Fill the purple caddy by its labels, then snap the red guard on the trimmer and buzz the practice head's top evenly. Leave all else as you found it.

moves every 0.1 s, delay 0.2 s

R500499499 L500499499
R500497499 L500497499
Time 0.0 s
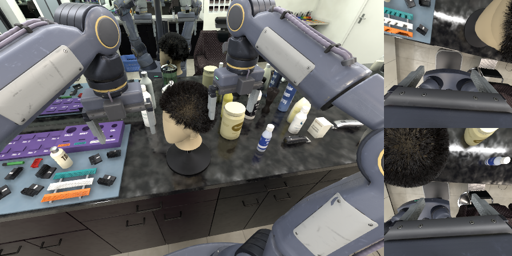C543 R529574342500600500595500530110e567540278 L461576320500600500595500530110e432539251

R500491499e500491500 L500491498e500491500
R500482498e500482500 L500482498e500482499
R500476498e500478500 L500476498e500478500
R499473498e499479502 L499473499e501479502
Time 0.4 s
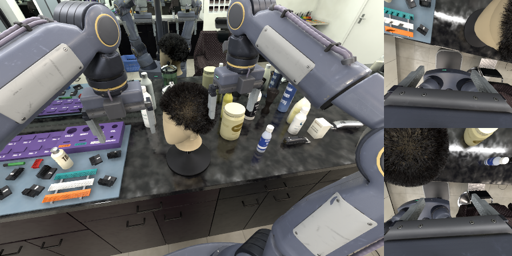C543 R529574342500600500595500530110e567541278 L461575320500600500595500530110e432540251

R499475499e499479502 L499476499e501479501
R500479499e499479500 L500479499e500480500
R500481499e500480499 L500481498e499480500
R500486498e502480498 L500486499e499480499
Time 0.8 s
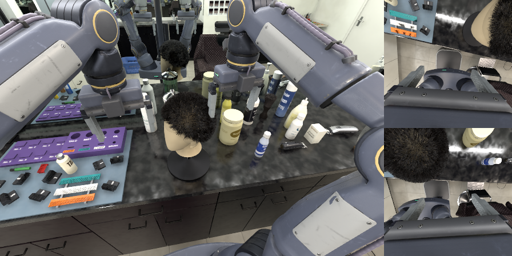C543 R529572342500600500595500530110e567541279 L461574320500600500595500530110e432540251

Re502488499 L500494499e499488499
R500498499
hold
hold
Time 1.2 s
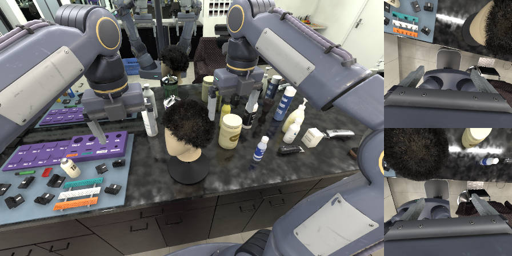C543 R529575342500600500595500530110e567540278 L461576320500600500595500530110e432539251

hold
hold
B501505499
B503513498
B505522496
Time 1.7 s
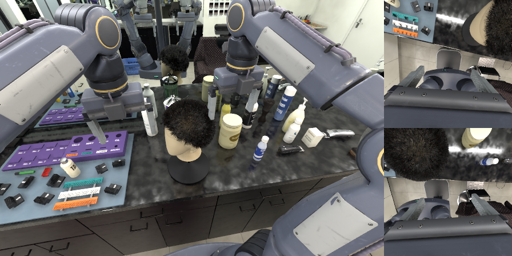C543 R529574342500600500595500530110e567540278 L461576320500600500595500530110e432539251

R496499498 B506531495
B508539493
B510546492
B511551491
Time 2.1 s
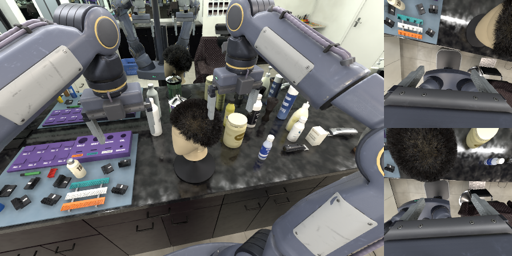C543 R528574342500600500595500530110e568540279 L460576320500600500595500530110e433539251

B512556490
B513560489
B514564489
B515566489
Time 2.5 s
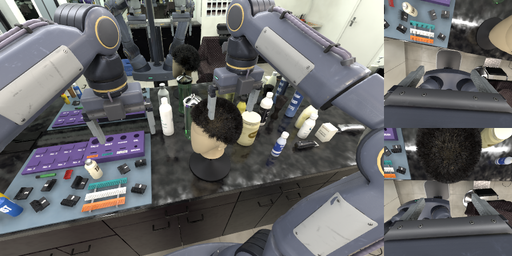C543 R529574342500600500595500530110e570540279 L461576320500600500595500530110e435539251

L498499498 B515567488
B515568488
B514567488
B513563489
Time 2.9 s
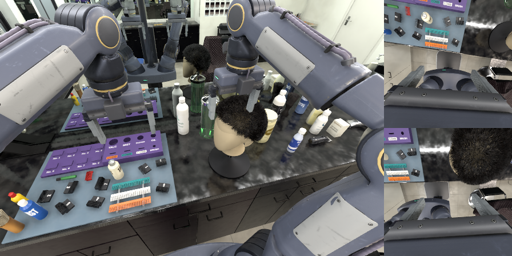C543 R529574342500600500595500530110e570540279 L461576320500600500595500530110e436539251

B512559490
B512554491
B511549491
B509543492
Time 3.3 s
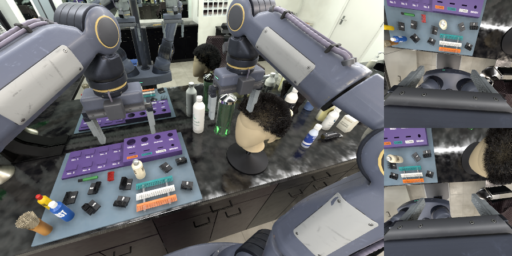C543 R529574342500600500595500530110e570540279 L461576320500600500595500530110e435539251

B507536494
B506528496
B505519497
B503510498
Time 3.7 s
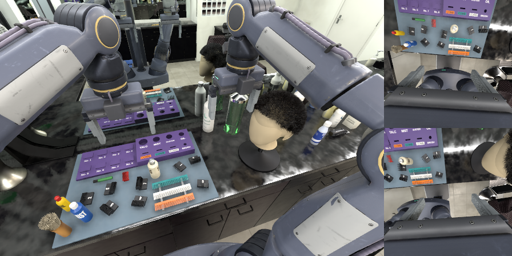C543 R529574342500600500595500530110e569540279 L461576320500600500595500530110e434539251

hold
hold
hold
hold
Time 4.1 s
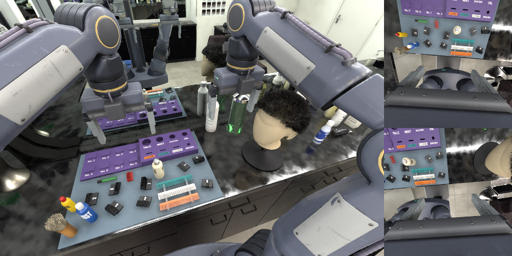C543 R529574342500600500595500530110e567540278 L461576320500600500595500530110e432539251

hold
R511508495 L500514504503500501500
R524519492 L502530510506500502490
R536527489 L505544514508500502500
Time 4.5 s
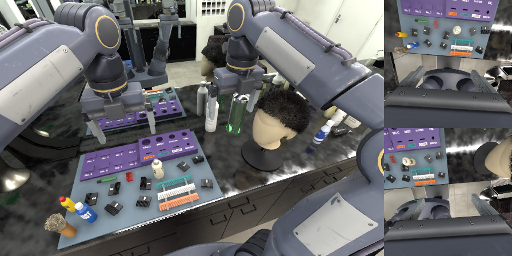C543 R529574342500600500595500530110e567540278 L461576321500600500595500530110e432539251

R542533487 L505553518510500503470
R546536486 L504558521511500503500
R547537486 L504559521512500503465
R547538485 L504560521512500503500
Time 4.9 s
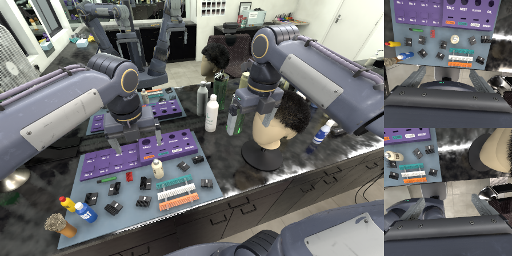C543 R545588338500600500595500530110e573541268 L462597328496599513595500530096e431539250

R547538485 L504560521513500503500
R544535486 L503556521512500503500
R541532487 L502552520511500503500
R534526490 L500542517508500502500
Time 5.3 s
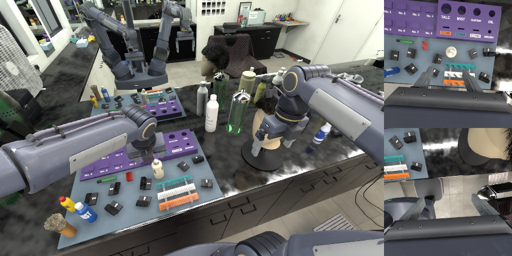C543 R566605332500600500595500530110e576543256 L464623338490595530595500531068e433539255

R526520492 L498532513506500502500
R513510495 L498516507
L499506502
L499500499
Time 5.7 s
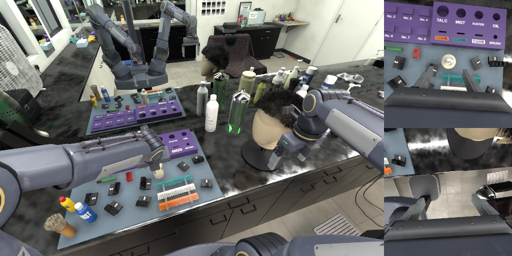C543 R580616328500600500595500530110e576543251 L464640345487591539595500531068e440542264

hold
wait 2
R499498498
L499499498
hold
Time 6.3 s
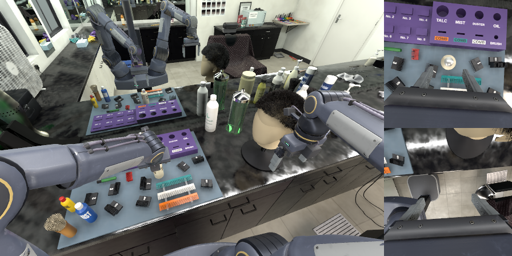C543 R580616328500600500595500530110e575543251 L464641345487591540595500531068e441542266

hold
hold
L499506503501500500500
L498514507
L497520508
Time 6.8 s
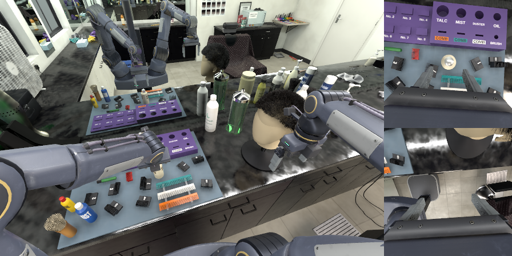C543 R580615328500600500595500530110e576543251 L464641345487591540595500531068e441542265

L497521509
L497522509
L496521509
L496518507
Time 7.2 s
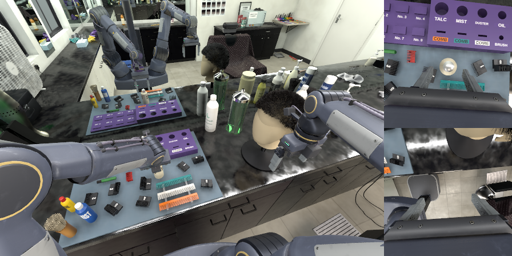C543 R580615328500600500595500530110e576543251 L463649349487591540595500531068e444545272

L497513505
L499507502
hold
hold
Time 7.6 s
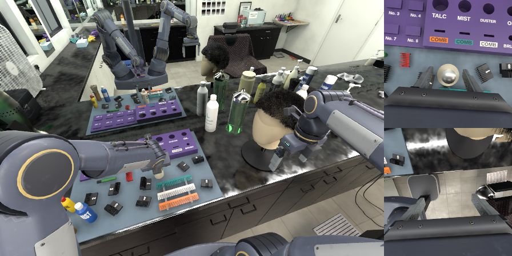C543 R580615328500600500595500530110e576543251 L462657353487591540595500531068e447548278

L499499499500500500471
hold
hold
hold
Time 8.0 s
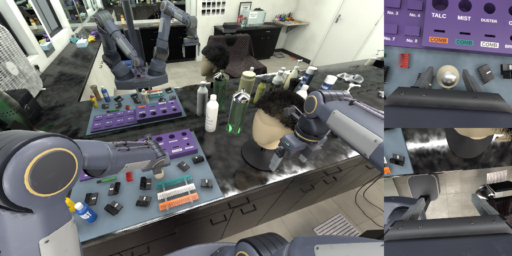C543 R580615328500600500595500530110e576543251 L461657353487591540595500531068e447549279

L500499498
hold
hold
hold
L499487499
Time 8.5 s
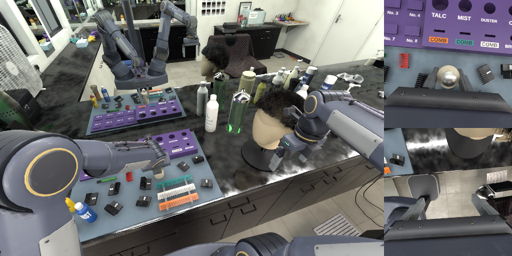C543 R580615328500600500595500530110e576543251 L461657353487591540595500531043e447549279

L498473502
L492463512
R499499498 L486461524
L481465533
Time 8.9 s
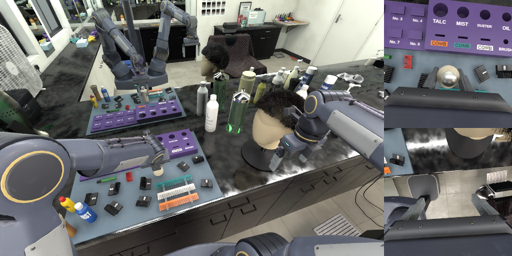C543 R580615328500600500595500530110e576543251 L461650354487591540595500531043e445547276

L478469540
L477476543
L476481545
L474487546
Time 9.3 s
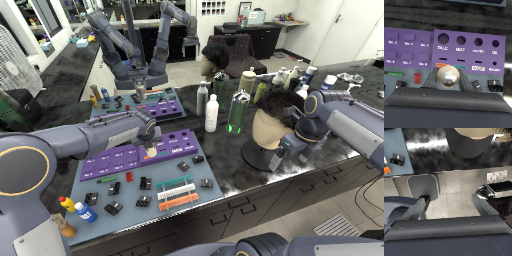C543 R580615328500600500595500530110e576543251 L452636370487591540595500531043e438549278

L475494545
L478506539
L484515529
L491518515
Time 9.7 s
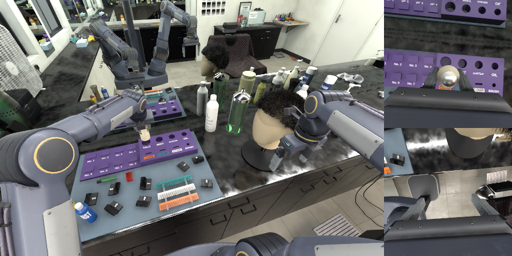C543 R580615328500600500595500530110e576543251 L442632390487591540595500531043e435558290

L497517505
L499510499
hold
hold
